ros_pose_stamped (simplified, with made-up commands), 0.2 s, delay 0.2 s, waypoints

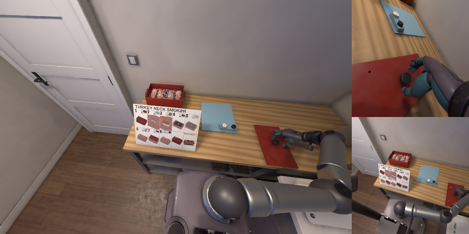R 454 -483 61, 0 0 -100, 76 65 -1, 56, tips 15 12 124, 24 82 126, 6 82 125, -10 40 66, -21 40 59. Base. Camera 15 160 793, 60 8 -80, 13 -99 0
pose: {position: {x: 0.4540, y: -0.4831, z: 0.0608}, orientation: {x: -0.419, y: -0.908, z: 0.003, w: 0.001}}
gripper: {position: 0.0557}
thumb: {thumb_x: 0.0151, thumb_y: 0.0116, thumb_z: 0.1244}
index: {index_x: 0.0237, index_y: 0.0822, index_z: 0.1256}
middle: {middle_x: 0.0063, middle_y: 0.0824, middle_z: 0.1254}
ring: {ring_x: -0.0098, ring_y: 0.0403, ring_z: 0.0661}
little: {little_x: -0.0210, little_y: 0.0396, little_z: 0.0592}
base: {forward: 0.0000, left: 0.0000, turn_left: 0.000}

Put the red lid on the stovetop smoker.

pose: {position: {x: 0.4548, y: -0.4831, z: 0.0397}, orientation: {x: -0.423, y: -0.906, z: 0.001, w: -0.002}}
gripper: {position: 0.0555}
thumb: {thumb_x: 0.0153, thumb_y: 0.0117, thumb_z: 0.1244}
middle: {middle_x: 0.0063, middle_y: 0.0828, middle_z: 0.1253}
ring: {ring_x: -0.0100, ring_y: 0.0401, ring_z: 0.0653}
little: {little_x: -0.0213, little_y: 0.0397, little_z: 0.0594}
